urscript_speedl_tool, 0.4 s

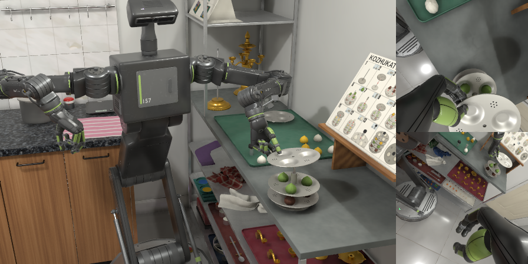R -429 578 1312, -23 97 -3, 96 23 16, 18, tips 15 31 124, 23 63 126, 6 63 125, -10 40 66, -21 39 60. L 269 636 1388, 46 34 -82, 8 -93 -35, 0, tips 16 -43 122, 24 -54 125, 6 -54 124, -10 -43 56, -22 -42 51. Base. Camera 800, 0 37 93, 100 1 0

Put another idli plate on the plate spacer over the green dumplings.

speedl(in_tool([0.000, 0.000, 0.000, 0.00, 0.00, 0.00]), a=5) # right
rq_move(209) # right
set_thumb([0.000, 0.000, 0.000]) # right
set_index([0.000, 0.000, 0.000]) # right
set_middle([0.000, 0.000, 0.000]) # right
set_ring([0.000, 0.000, 0.000]) # right
set_little([0.000, 0.000, 0.000]) # right
speedl(in_tool([0.004, 0.003, 0.010, 0.00, 0.00, 0.00]), a=5) # left
rq_move(255) # left
set_thumb([0.000, 0.000, 0.000]) # left
set_index([0.000, 0.000, 0.000]) # left
set_middle([0.000, 0.000, 0.000]) # left
set_ring([0.000, 0.000, 0.000]) # left
set_little([0.000, 0.000, 0.000]) # left
set_base([0.000, 0.000, 0.000])
